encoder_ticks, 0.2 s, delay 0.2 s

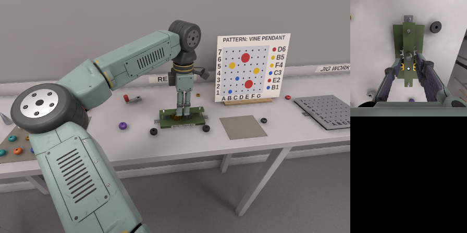R joints -47 107 77 95 72 101 31, 728 -28 64, 0 0 -100, -99 -13 0, 36. Torso joints 553. Camera 241 0 441, 75 0 -66, -1 -100 0
1511,3265,2928,3133,2862,3192,2400,36,553

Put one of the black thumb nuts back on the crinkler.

1457,3314,2891,3134,2806,3216,2258,42,553
